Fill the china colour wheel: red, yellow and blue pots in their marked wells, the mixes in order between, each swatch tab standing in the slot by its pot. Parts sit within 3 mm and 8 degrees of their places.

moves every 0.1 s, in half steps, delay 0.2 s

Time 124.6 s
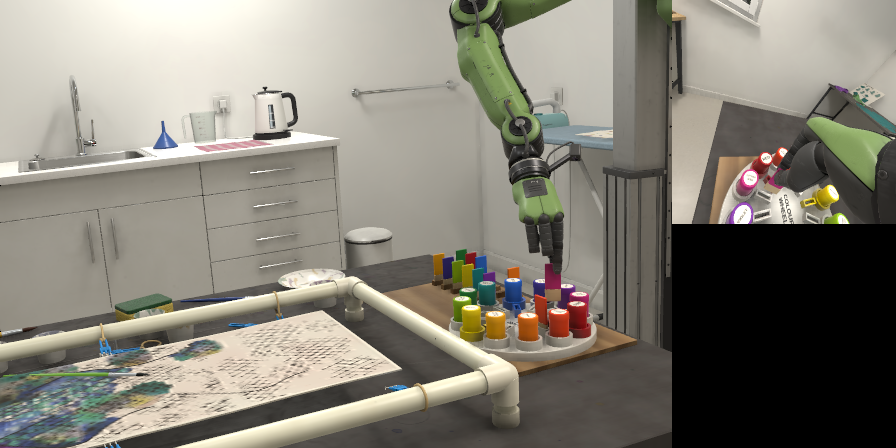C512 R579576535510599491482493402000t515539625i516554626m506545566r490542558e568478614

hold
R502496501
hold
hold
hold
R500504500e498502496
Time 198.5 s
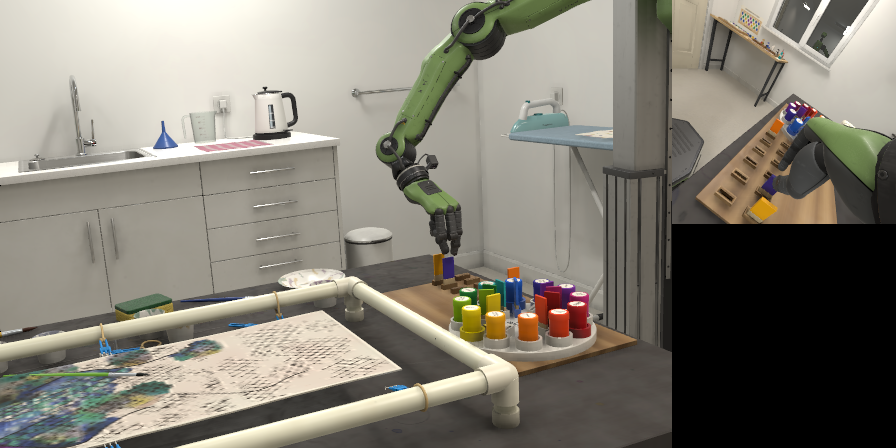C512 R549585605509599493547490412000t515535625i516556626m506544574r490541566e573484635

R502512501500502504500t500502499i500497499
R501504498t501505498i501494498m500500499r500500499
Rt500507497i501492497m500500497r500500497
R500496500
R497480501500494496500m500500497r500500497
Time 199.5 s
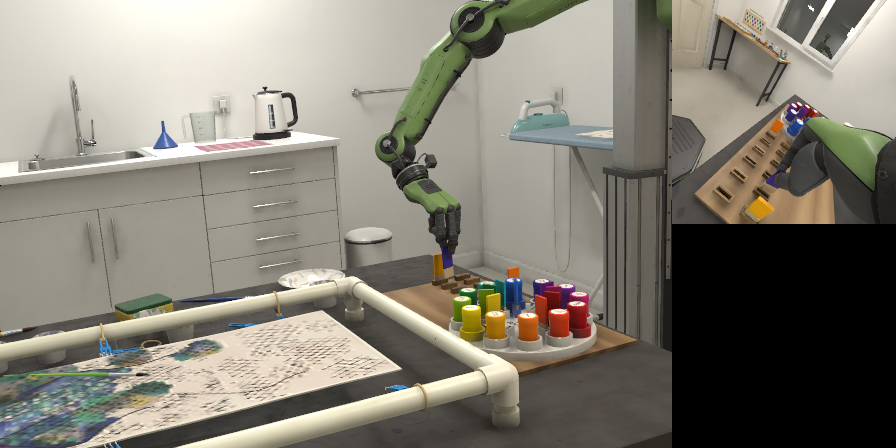C512 R548579603512599496554490416000t514538624i516553625m507544569r490541560e569478630

R537460402500478488500
R543476399500480493500
R546488399498482499500
R549494398498484503500
R552498398496488509500
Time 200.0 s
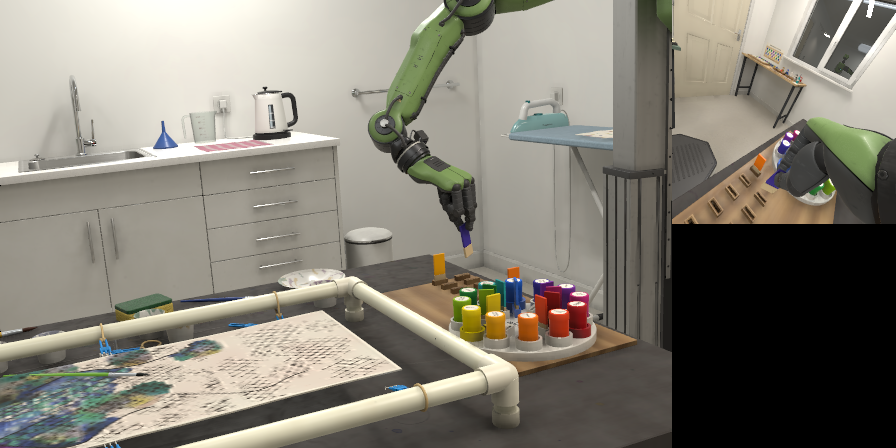C512 R556568581524597502569484429000t515538624i516553625m507544565r490542558e565470613

R553500399494490513500
R555502404492494516500
R554504416491498518500
R542508442491500513500
R527510465494502510500
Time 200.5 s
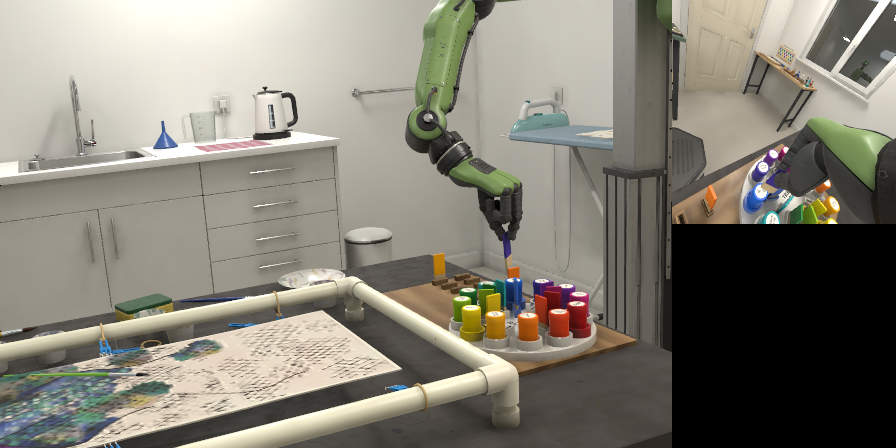C512 R569568554513599499577489437000t515538624i516553625m507544565r490542558e564464601

R513508484
R503502495498502503500
hold
hold
R502500501499506497500t502507498
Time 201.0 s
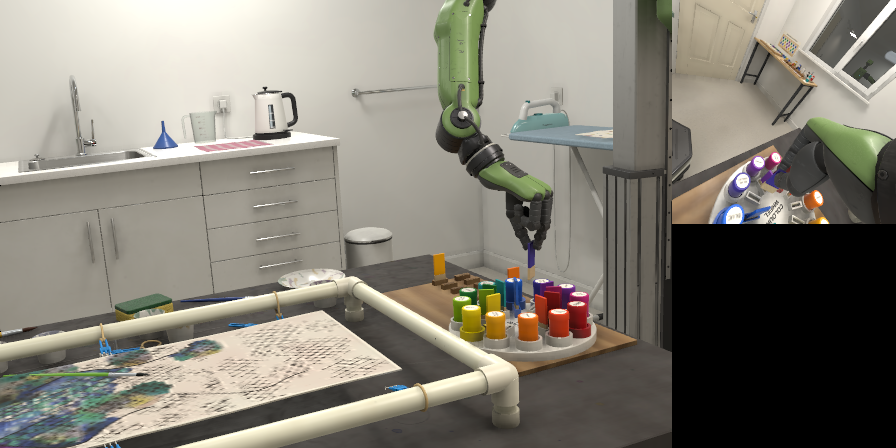C512 R574570548506600496577492436000t515538624i516553625m507544565r490542558e564464599

R502502501500510496500
R501502503499508497500
hold
hold
R501500498
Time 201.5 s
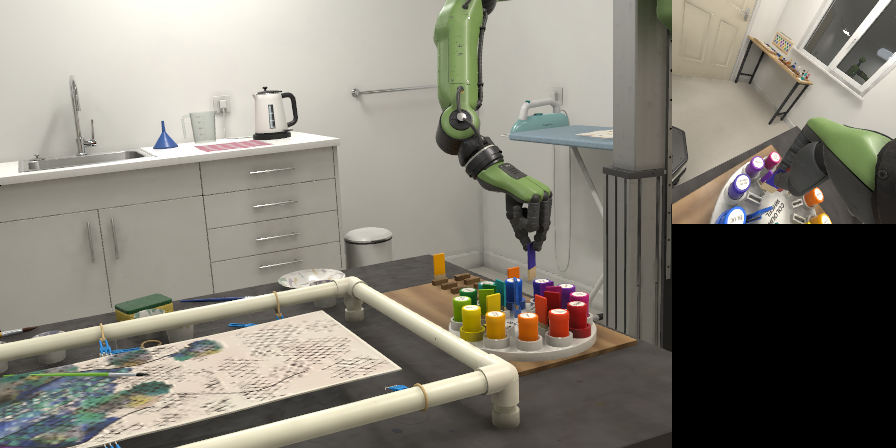C512 R574570548508600495573491433000t515538624i516553625m507544565r490542558e564465602

hold
R500510500e501510498
R500526500e501528498
R500544500e500542500
R498550499e499548502
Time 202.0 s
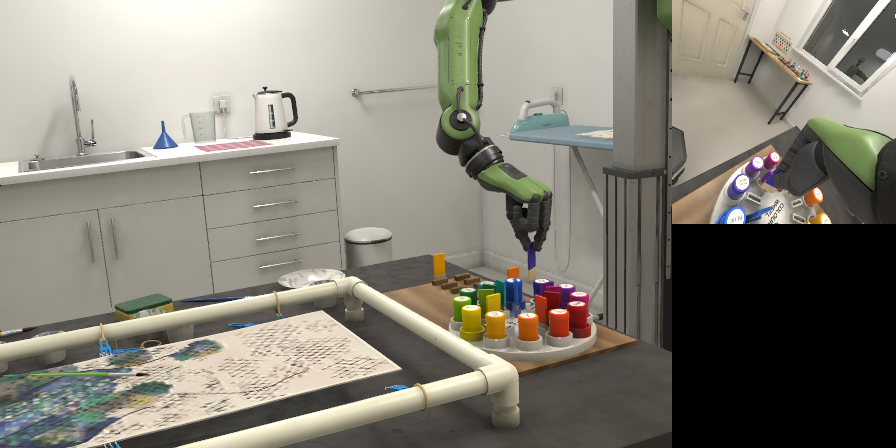C512 R574571548508600495573491433000t515538624i516553625m507544565r490542558e564467601

R501550498e500548500
R501542498e499542497
R501524498e499526497
hold
hold
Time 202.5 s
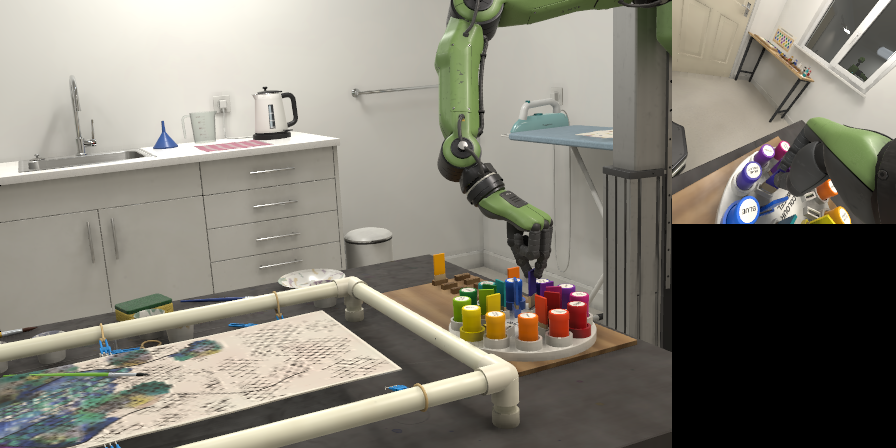C512 R574583548508600495573491433000t515538624i516553625m507544565r490542558e564478601

hold
hold
R502502501t502508498i502491497
R502504501499502502500t502515495i502485494
R502508501498504503500t503520493i504480492r499501499
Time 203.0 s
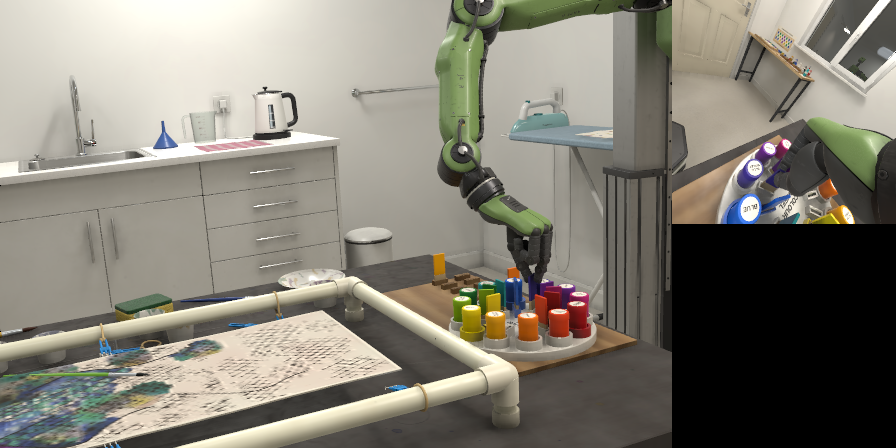C512 R574583548508600495573491433000t515538624i517553626m507544565r490542558e564478601

R502512501497504505500i504481491m500501499
R502514501497504505500i504480491m500501498r500501498
R500514500497504505500
hold
hold
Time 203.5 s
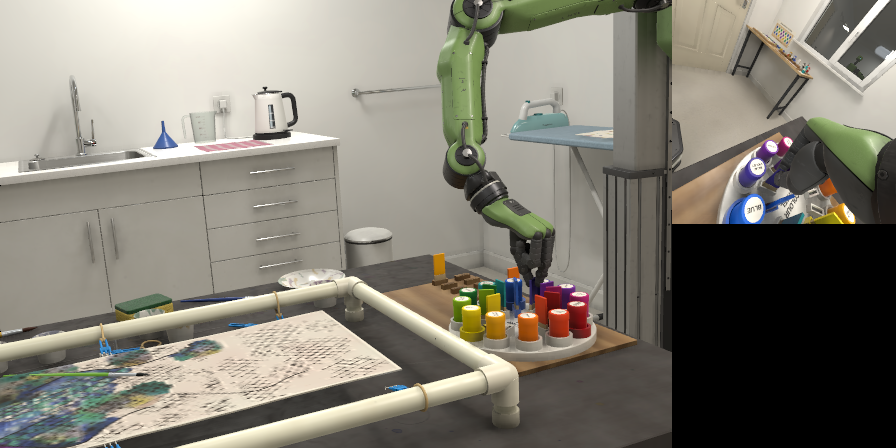C512 R574586548504600492571491430000t515539624i517552625m507545564r490543556e564480604

hold
R499506502499502502500t502514495i502485494
R498508503t501505498i501495498
R498504503t500499500i500501500
R496498502501498498500t500498500i500502500
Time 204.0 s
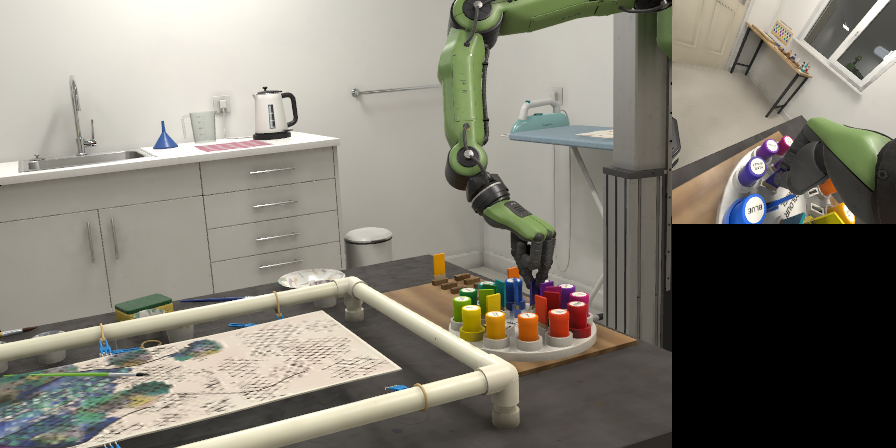C512 R574586548503600491571492430000t515539624i516552626m507545563r490543556e564481604

Rt501497500i500503500
Rt500496500i499503500
Rt500495500i499507499m500498503r500498504
Rt500497500i499505500m500499504r500497506
Rm500499507r500498507
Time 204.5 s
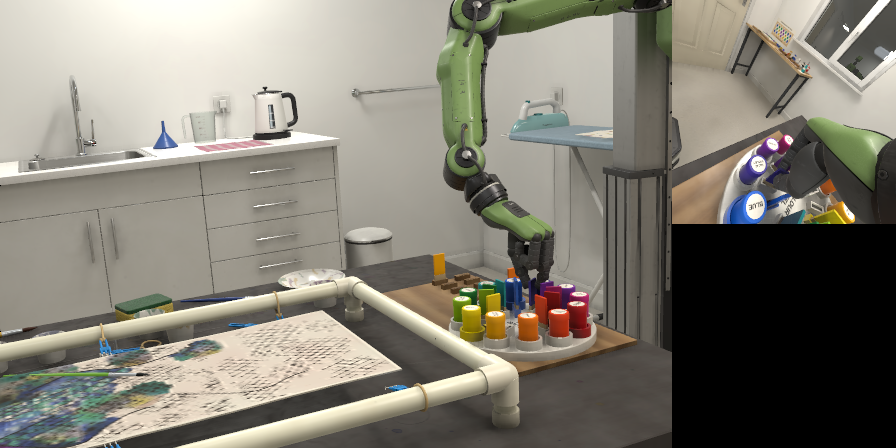C512 R574586548504600492571491431002t515534624i516557625m507544564r490542557e564480604

R500494500m500500506r500500506
R500480500m500501504r500500504e499480497
R502464501m500500502e499464497
R502452501m499500502e499454497
R502448501e499450497
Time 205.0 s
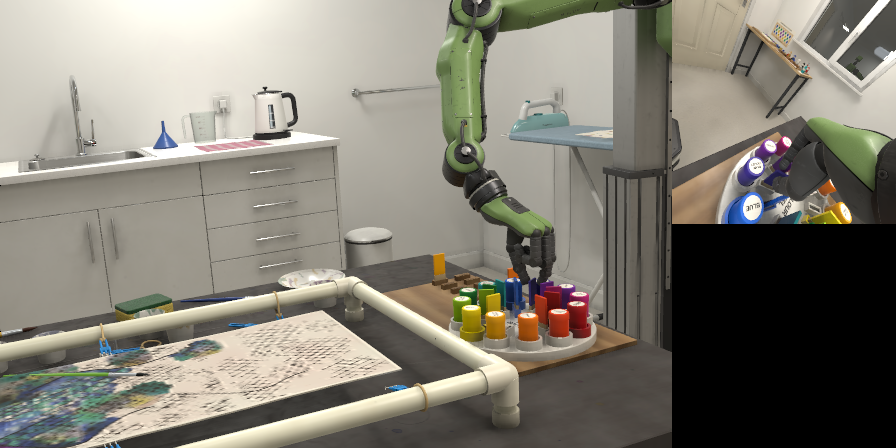C512 R574582548504600492572491431005t515532624i515561626m507544572r490540566e564476604

R502454501m500500502e500454500
R502470501e500468500
hold
hold
hold
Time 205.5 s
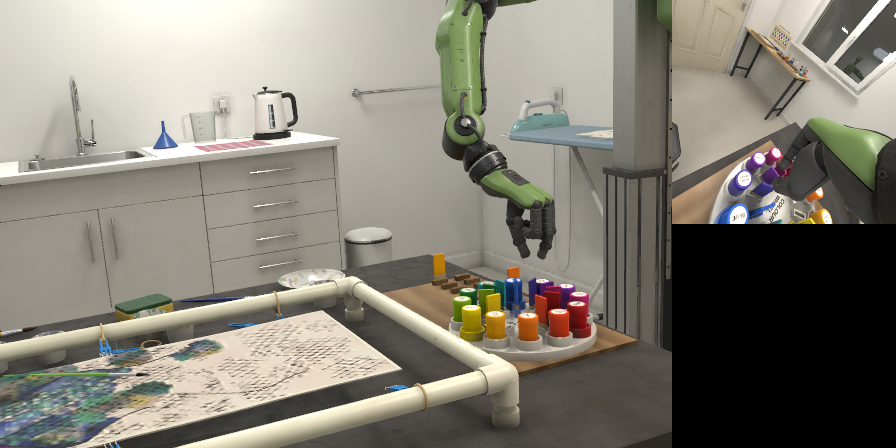C512 R574573548504600492572491431005t515532624i515561626m506544574r490540566e564467604

hold
hold
R498504525506502494500
R496510554510504488500
R495518582514508483500
R495520599516510482500
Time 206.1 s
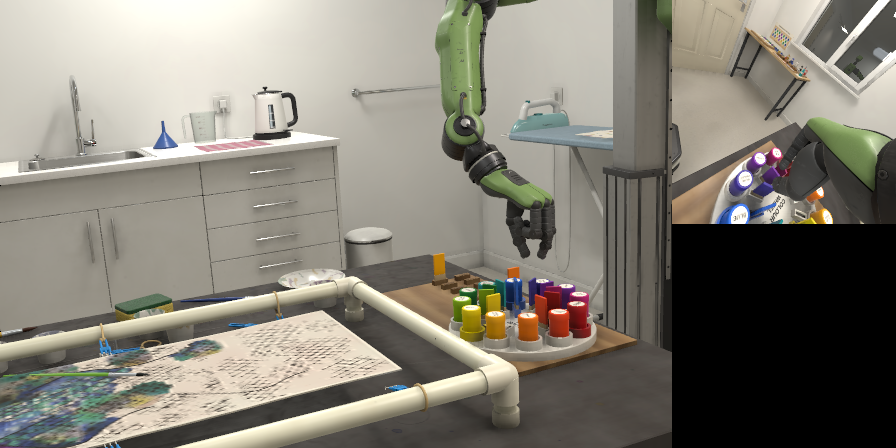C512 R574574551507600495571491430005t515532624i515561626m506544574r490540566e564468606

R498526606517516485500
R501530598514520490500
R503530566508520498500
R501526532504516505500
R501516510501510506500
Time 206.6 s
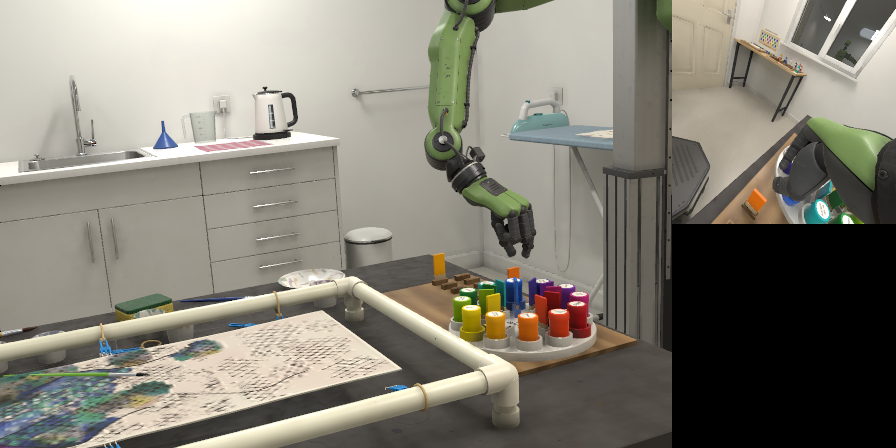C512 R574580576520598505560492420005t515532624i515561626m506544574r490540566e565472619

hold
R501500498500500500500
hold
R501502498499500502500t500503500i501495500
R501512498496504507500t500504500i501494500
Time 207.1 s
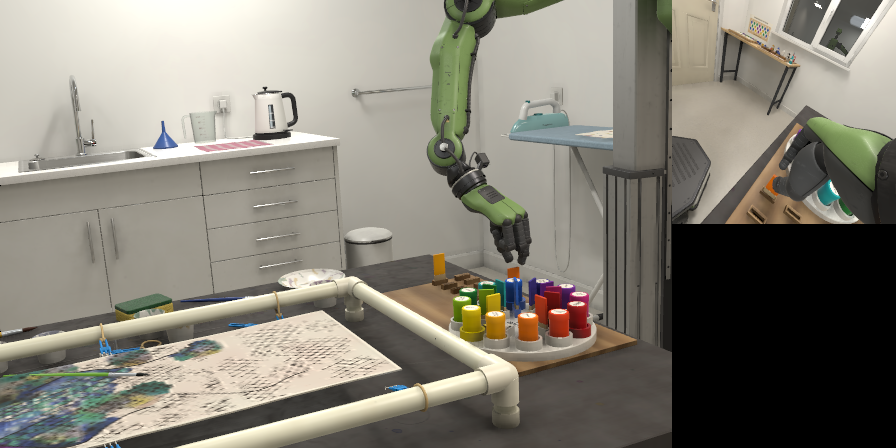C512 R574583578518598505555494417005t515532624i515561626m506544574r490540566e566473621

R503524499494508510500t500504500i501494500
R503526502494508510500t500504500i501494499
R501520503495506508500t500504500
R500510500t500499500i500498500
R500504500501502503500t500504498i500495498m500500499r500500499
